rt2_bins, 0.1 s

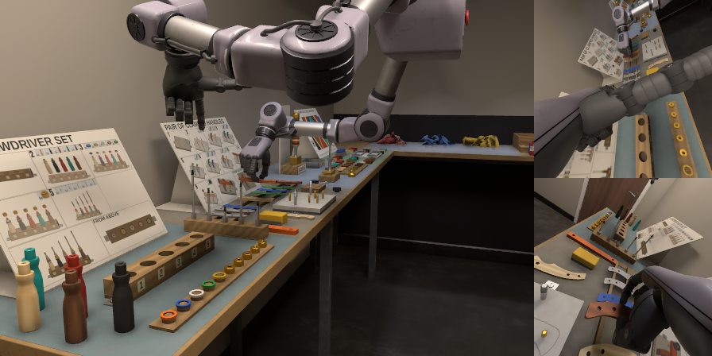R 469 -175 935, 1 0 -100, 23 97 0, 9, tips 15 28 108, 22 60 110, 5 44 66, -12 41 59, -27 39 54. L 391 329 1123, -9 15 -99, -49 85 17, 76, tips 122 -1 32, 30 -143 97, 5 -40 64, -11 -38 59, -27 -36 55. Base. Camera -73 1118 1196, 36 -92 -18, -93 -37 0

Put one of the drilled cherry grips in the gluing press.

0 110 123 128 128 129 126 255 128 128 128 128 128 128 128 128 128 128 128 128 128 128 128 128 128 128 128 128 128 53 128 128 128 128 128 128 128 128 128 128 128 128 128 128 128 128 128 128
